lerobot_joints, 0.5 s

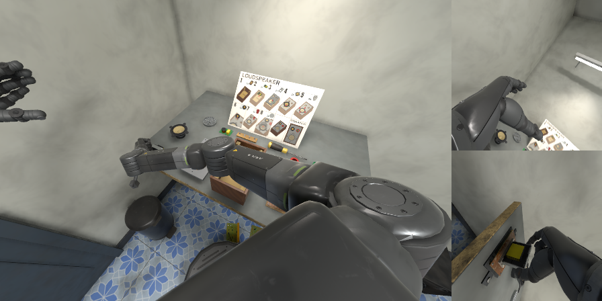R joints 64 -8 -88 49 4 -69 27, 630 28 62, 43 -66 -62, 83 56 -2, 37, tips 15 12 125, 14 83 125, 6 45 63, -10 43 56, -22 42 51. L joints 33 40 -2 124 -105 44 -114, 452 152 477, 18 -98 -7, -93 -15 -34, 96, tips 15 12 123, 21 -106 124, 4 -106 125, -13 -107 122, -28 -104 102. Torso joints 388. Base. Head -29 50. Camera 59 -35 615, 56 -31 -77, -49 -87 0
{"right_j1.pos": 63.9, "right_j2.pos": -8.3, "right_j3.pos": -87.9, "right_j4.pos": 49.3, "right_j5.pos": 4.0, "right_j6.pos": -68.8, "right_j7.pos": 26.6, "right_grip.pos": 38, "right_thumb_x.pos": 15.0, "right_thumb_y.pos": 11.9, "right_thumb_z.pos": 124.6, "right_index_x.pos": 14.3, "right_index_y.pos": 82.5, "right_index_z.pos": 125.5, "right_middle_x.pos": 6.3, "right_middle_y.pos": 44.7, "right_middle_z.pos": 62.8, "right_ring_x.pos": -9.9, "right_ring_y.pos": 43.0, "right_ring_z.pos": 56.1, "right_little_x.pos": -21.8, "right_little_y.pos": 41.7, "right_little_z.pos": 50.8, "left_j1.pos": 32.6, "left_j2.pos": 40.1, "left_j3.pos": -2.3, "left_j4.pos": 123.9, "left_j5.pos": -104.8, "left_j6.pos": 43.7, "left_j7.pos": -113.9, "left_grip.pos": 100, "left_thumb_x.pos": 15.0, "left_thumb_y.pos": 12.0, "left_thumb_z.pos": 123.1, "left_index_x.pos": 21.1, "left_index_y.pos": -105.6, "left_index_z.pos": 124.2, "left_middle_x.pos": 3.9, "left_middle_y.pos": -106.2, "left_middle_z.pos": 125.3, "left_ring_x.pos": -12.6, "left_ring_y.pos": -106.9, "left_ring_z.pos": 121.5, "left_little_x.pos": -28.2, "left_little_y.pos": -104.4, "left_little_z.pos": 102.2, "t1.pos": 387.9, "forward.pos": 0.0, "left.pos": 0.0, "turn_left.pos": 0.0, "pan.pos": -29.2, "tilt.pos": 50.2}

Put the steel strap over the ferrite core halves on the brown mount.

{"right_j1.pos": 64.2, "right_j2.pos": -8.2, "right_j3.pos": -87.7, "right_j4.pos": 49.9, "right_j5.pos": 4.4, "right_j6.pos": -69.4, "right_j7.pos": 26.3, "right_grip.pos": 51, "right_thumb_x.pos": 15.5, "right_thumb_y.pos": 1.9, "right_thumb_z.pos": 124.6, "right_index_x.pos": 14.7, "right_index_y.pos": 92.0, "right_index_z.pos": 125.4, "right_middle_x.pos": 6.3, "right_middle_y.pos": 44.2, "right_middle_z.pos": 66.8, "right_ring_x.pos": -9.9, "right_ring_y.pos": 42.5, "right_ring_z.pos": 58.1, "right_little_x.pos": -21.1, "right_little_y.pos": 40.8, "right_little_z.pos": 51.5, "left_j1.pos": 32.6, "left_j2.pos": 40.1, "left_j3.pos": -2.2, "left_j4.pos": 124.0, "left_j5.pos": -104.8, "left_j6.pos": 43.7, "left_j7.pos": -113.8, "left_grip.pos": 100, "left_thumb_x.pos": 15.0, "left_thumb_y.pos": 11.9, "left_thumb_z.pos": 123.1, "left_index_x.pos": 21.1, "left_index_y.pos": -105.6, "left_index_z.pos": 124.2, "left_middle_x.pos": 3.9, "left_middle_y.pos": -106.2, "left_middle_z.pos": 125.3, "left_ring_x.pos": -12.6, "left_ring_y.pos": -106.9, "left_ring_z.pos": 121.5, "left_little_x.pos": -28.2, "left_little_y.pos": -104.4, "left_little_z.pos": 102.2, "t1.pos": 387.9, "forward.pos": 0.0, "left.pos": 0.0, "turn_left.pos": 0.0, "pan.pos": -29.2, "tilt.pos": 50.2}
